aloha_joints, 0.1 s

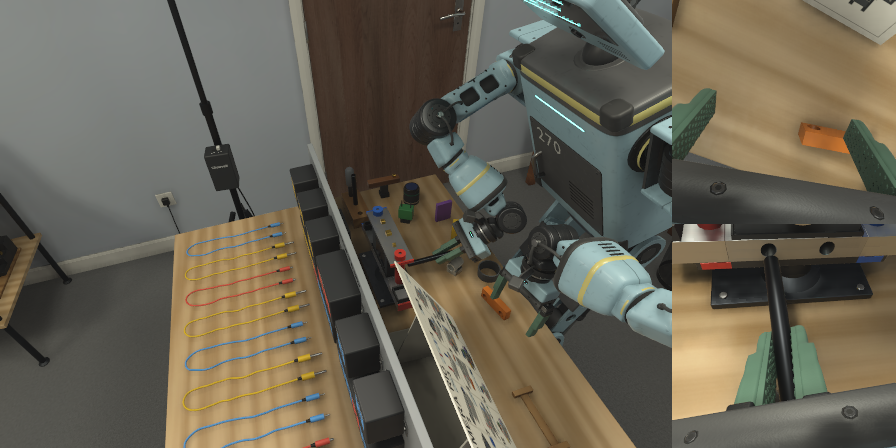R joints 104 -11 -133 109 -146 101 131, 402 3 61, 81 -15 -56, 0 -97 25, 14. L joints 94 59 -106 142 45 -81 -80, 329 236 87, 26 5 -97, 19 -98 0, 106. Torso joints 451. Base. Camera 790 719 937, -12 -73 -68, -96 25 -9
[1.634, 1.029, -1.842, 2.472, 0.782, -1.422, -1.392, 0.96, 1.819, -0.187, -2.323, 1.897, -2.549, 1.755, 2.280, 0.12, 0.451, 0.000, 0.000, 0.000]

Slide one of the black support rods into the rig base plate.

[1.634, 1.029, -1.842, 2.472, 0.782, -1.422, -1.392, 0.96, 1.823, -0.182, -2.323, 1.887, -2.552, 1.742, 2.271, 0.00, 0.451, 0.000, 0.000, 0.000]
